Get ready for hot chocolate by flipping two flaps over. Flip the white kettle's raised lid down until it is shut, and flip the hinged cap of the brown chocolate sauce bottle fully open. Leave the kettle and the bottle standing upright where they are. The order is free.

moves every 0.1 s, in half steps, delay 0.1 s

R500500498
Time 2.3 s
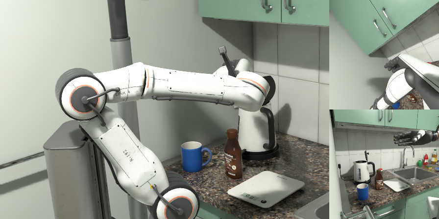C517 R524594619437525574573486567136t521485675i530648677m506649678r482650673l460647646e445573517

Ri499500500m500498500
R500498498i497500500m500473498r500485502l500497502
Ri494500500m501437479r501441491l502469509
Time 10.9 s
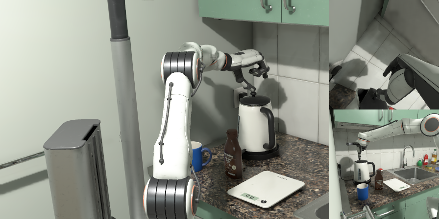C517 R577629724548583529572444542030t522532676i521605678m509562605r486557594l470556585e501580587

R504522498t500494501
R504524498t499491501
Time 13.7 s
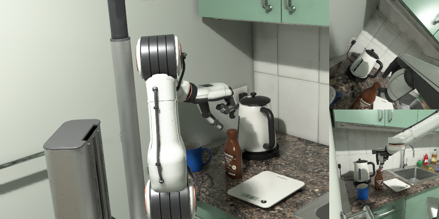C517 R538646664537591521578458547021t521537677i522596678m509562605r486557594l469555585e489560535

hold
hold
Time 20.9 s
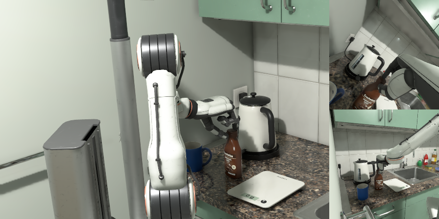C517 R540655665543587524576451542009t522548675i521595678m509561599r486558588l469557580e489561544

R502512494493502510500i501489498r500500501
R504512496493502510500t500503499i501488497
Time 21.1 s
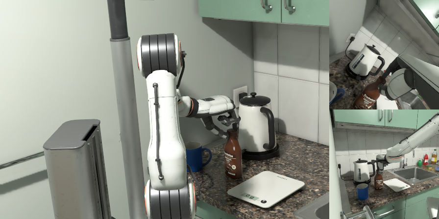C517 R540655665541588523577453543009t522548675i521595678m509561599r486558588l470557580e489561543

R504512496493500510500t500505499i501487497r500500499
R502512494493500510500t501506499i502487497m500501500l500500499
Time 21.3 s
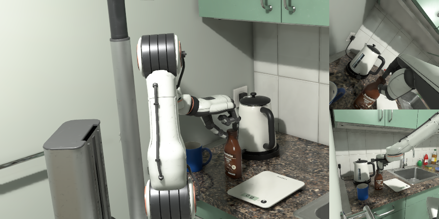C517 R540655665539589522578455543010t521547675i521594678m509561599r486558589l470557580e489560543

R502510494493500510500t501508498i502486497m500501499
R502510494493500512500t501509498i502485497r500500499
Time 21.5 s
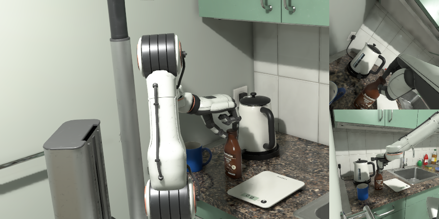C517 R540655665537591521579458544010t522546676i522594678m509562599r486558588l469557580e489560542

Rt501510497m500500499r500500499l501500499
R502512494495500508500t501511497i502483496
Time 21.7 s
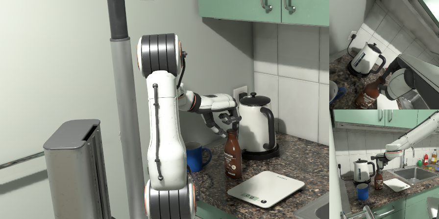C517 R540655665534592519580460544010t522547676i522594678m509562598r486558588l469557579e489560542

Rt501512497i502482496m500500499r500500499
Rt501512496i503481495r500501499l500501499
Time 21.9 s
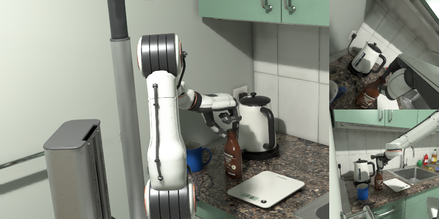C517 R540654665533592519581462545010t522547676i521594678m509562598r486558587l470557579e489560542

Rt501514496i503481495m500500499r500501498
Rt501515495i503480494
R500514494496502506500t501516495i503479494m500500499l501500499
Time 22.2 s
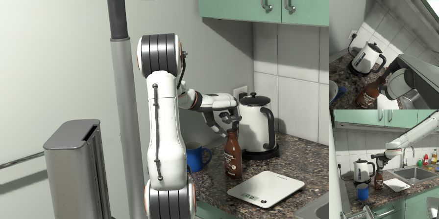C517 R540654665533592519581462545009t522547676i522593678m509562597r486559586l469557578e489560542

Ri503478494m500501498
R502512494495500508500t501517494i503476493r500500499
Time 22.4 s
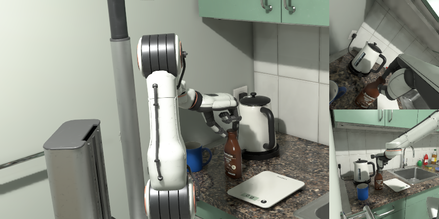C517 R540654665533593518581462544009t522547676i522593678m509562596r486559585l470557577e489560542

R502512494495500508500
Rt502519494i504475492m500500499r499501498l500500499
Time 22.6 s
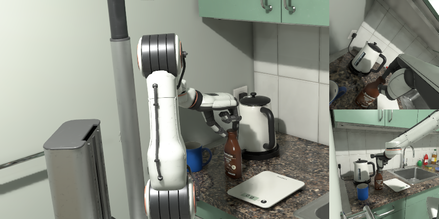C517 R540654665531593518582464545009t522547676i521593678m509563595r486559585l470557577e489560541

Rt502520494i504474492
Ri504473492m500500499l500501499
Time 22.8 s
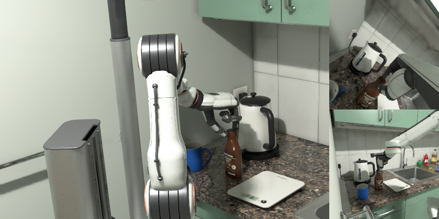C517 R540654665531593518582464545009t522548676i522593678m509563594r485560583l469558576e489560541

Rt502521493i504472491m500500499l501501499
Rt502522493i504471491m500500499r500500499
Rt502523492i504470490m500500499l501500499
Rt503524492i505469490m500500499r500500499
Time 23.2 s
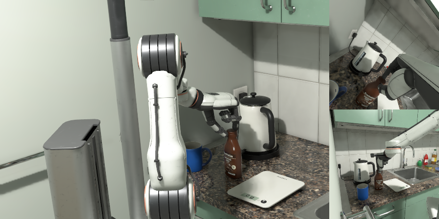C517 R540654665531593518582464545009t521548676i521594678m509563593r486560583l469558575e489560541

Rt503525491i506468489m500500498r500501499l500500499
hold
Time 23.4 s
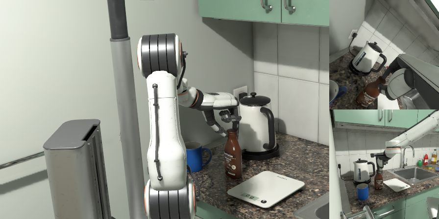C517 R540654665531593518582464545009t522548676i521594678m509563593r486560582l469558575e489560541

Rt502526490i505466488m500501499r500501498
hold
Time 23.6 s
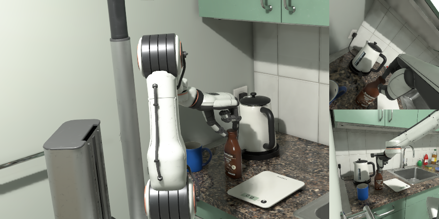C517 R540654665531593518582464545009t522548675i523594678m509563591r486560582l469558574e489560541

R500514496498500502500t503528490i505464487m500501499l501501499
R500516494500500498500
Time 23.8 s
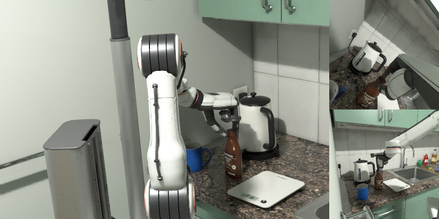C517 R540654665531593518582464545009t521548675i522594678m509564591r486560581l469558574e489560541

R500516494500500496500t503529489i506462486m500500499r500501499l500501499
R498516494502500496500
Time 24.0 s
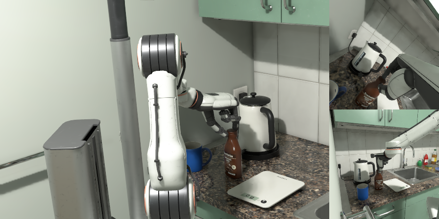C517 R540654665533592519581462545009t522548675i522594678m509564590r486561581l469559573e489560542

R500516494502500496500
R500516494502502494500
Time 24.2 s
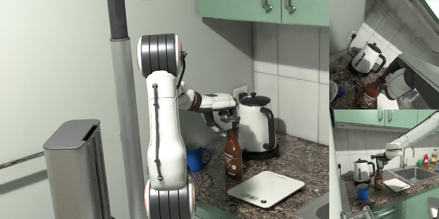C517 R540655665535591520580459544009t522549675i522594679m509564590r486561580l469560573e489560542

R500516494500502494500
R500516496500500494500
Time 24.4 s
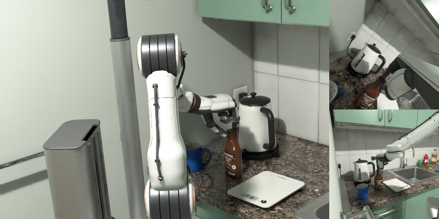C517 R540655665538590522579456543008t521549675i522594679m509564590r486561580l468560573e489560542

R502516496502500494500
R502516494502500494500
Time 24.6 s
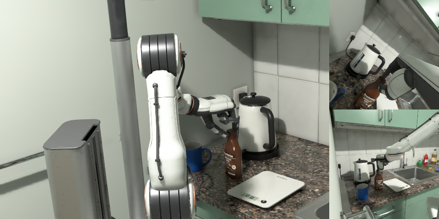C517 R540655665541588523577453543008t522550675i522594679m509564590r486561580l468560573e489561543

R500516494502500496500
R500516496502500496500
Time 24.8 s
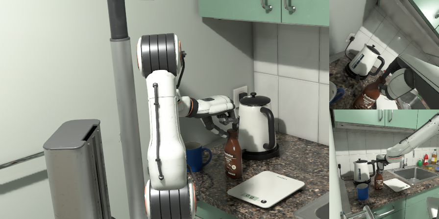C517 R540655665544587524576450542008t522550675i522594679m509564590r486561580l468560573e489561544

R500516496502500494500
R500516496502500496500
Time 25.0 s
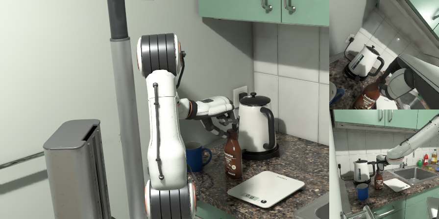C517 R540656665546585526574447541007t522550675i522593678m509564590r486561580l468560573e489561545

hold
R502514496498500502500
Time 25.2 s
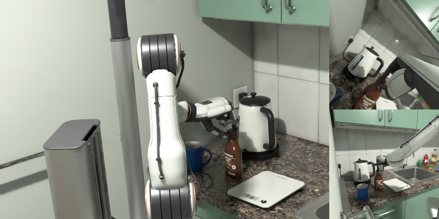C517 R540656665548583527573445540007t521550675i522593678m509564590r486561580l468560573e489561545

hold
hold
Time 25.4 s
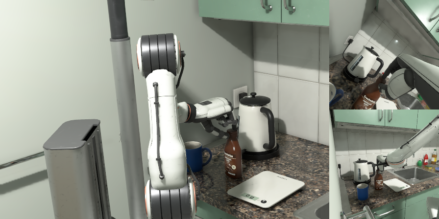C517 R540656665548583527573445540007t521551675i521593678m509564590r486561580l468560573e489561545

R502512496496500506500
R502510496493500508500
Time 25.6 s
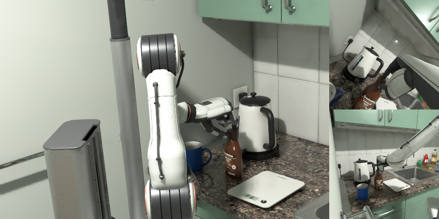C517 R540656665548583527573445540007t521551675i521594678m509564590r486561580l468560573e489561545

R502510496493502510500
R502510496493502510500
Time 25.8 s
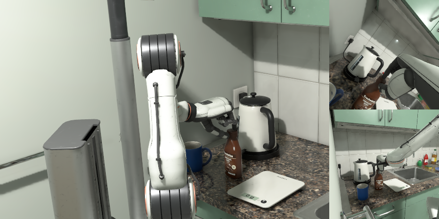C517 R540656665547585526574447541007t521550675i521593678m509564590r486561580l468560573e489561545

R502510496493500510500
R502510494493500512500
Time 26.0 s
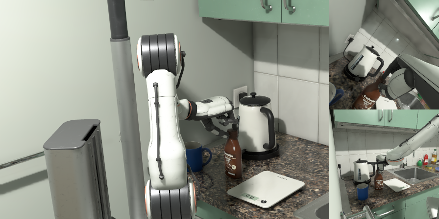C517 R541655665545586525575449541007t521550675i521593678m509564590r486561580l468560573e489561544

R500510494493500512500
R500510494493500512500t504526490m500500499r499500499l501500499
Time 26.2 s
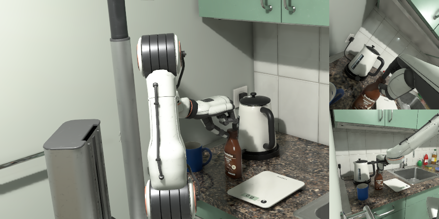C517 R540655665543587524577451542007t521550675i522593678m509564590r486561580l468560573e489561543

R502510496493500512500
R502510496493500512500
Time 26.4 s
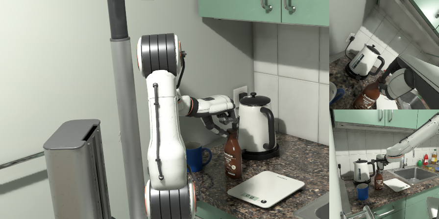C517 R540655665541589523578454542007t522550675i522593678m509564589r486561580l469560573e489560543

R502510494493500512500
R500510494493500512500
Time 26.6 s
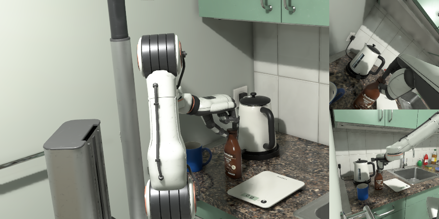C517 R541655665538590521579456543007t522550675i522593678m509564589r485561579l469560572e489560542

R500510496493500512500
R500510496493500510500
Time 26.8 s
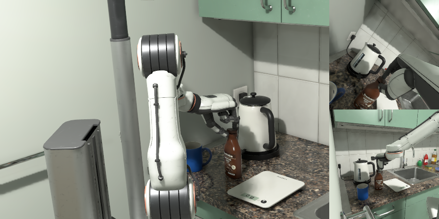C517 R540654665536591520580459544007t522550675i522593678m509564589r485561579l469560572e489560542

hold
hold
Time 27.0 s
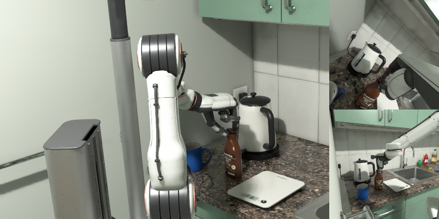C517 R541654665534592519581461544007t522550675i522593678m509564589r485561579l469560572e489560542

R500508494t502520493i504471490
R500506496t501507498i502490498
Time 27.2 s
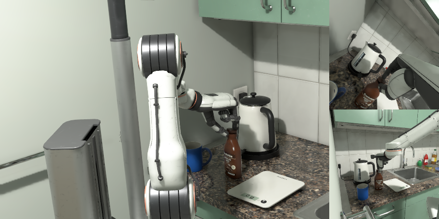C517 R540654665534592519581461545007t522550675i521593678m509564589r485561579l469560572e489560542

R500502496498500502500t500499500i500501500l500500501
R500498496500500500500t500499500i500501500l500500501
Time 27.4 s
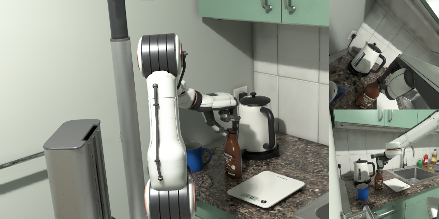C517 R541654665534592519581461545008t522549675i521593678m509564589r485561579l469560572e489560541

R502498496502500498500t500498500i500502500l501500500
R504500498502500498500t500498500i500502500l501500499
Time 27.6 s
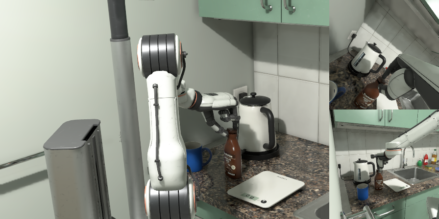C517 R541654665534592519580461545010t522548675i521595678m509564589r485561580l468560573e489560541

R504500500502500498500t500492500i500505500m500499502r500499502l501499501
R506500500502500498500t500487501i500509500m500499508r500500505l500499502
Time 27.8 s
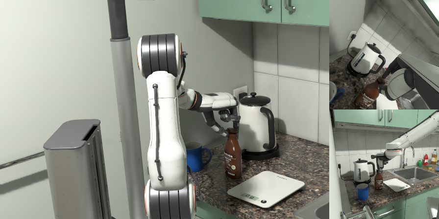C517 R541654665535592520580460544012t522547675i521596678m509564589r485561579l469560572e489560541

R506498500t500486501i500506499m500497510r500498505l501497507
R506498500502500498500t500491501i500501500m500498510r501495506l501498504
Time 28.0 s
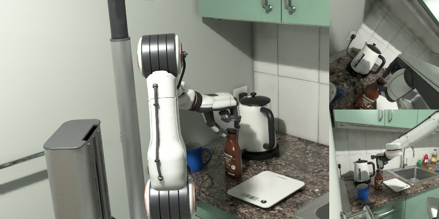C517 R542654665536591520580459544022t522538676i521602678m509562594r485560583l468558574e489560542

Rt500497501i500498500m499500508r500498508l501498507
Rm499501506r500499507l501499506
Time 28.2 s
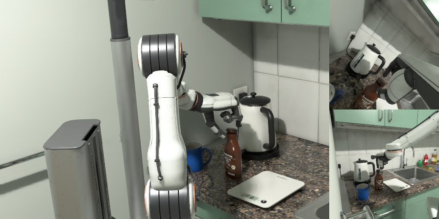C517 R542654666536591521579458544027t521532676i521602678m509560600r486557587l469557578e489560542

Rm500501503r500501505l501499506
Rm500501502r500500503l501500502
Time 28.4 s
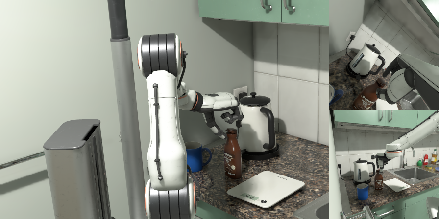C517 R542654666536591521579458544027t521533677i521601678m509561604r486557592l469556583e489560542

R500498500l501500501
R502496504i500499500
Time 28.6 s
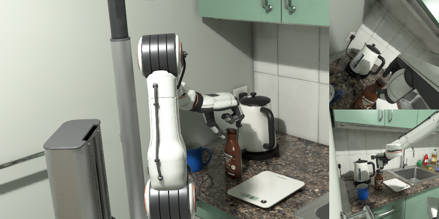C517 R542654666536591521579458544027t521533677i521601678m509562605r486557593l470555584e489560542

R504494506
R504492504
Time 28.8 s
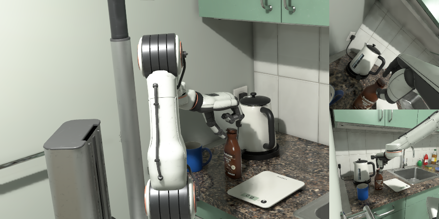C517 R542653667537591521579458544027t521533677i522601678m509562605r486557594l470555584e489560543

R504492500
R504490498
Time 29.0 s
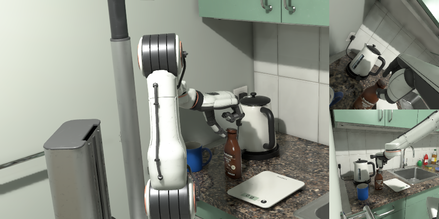C517 R543653667536591521579458544027t521533677i522601678m509562605r486557594l470555584e490560543

R504488500
R508484503
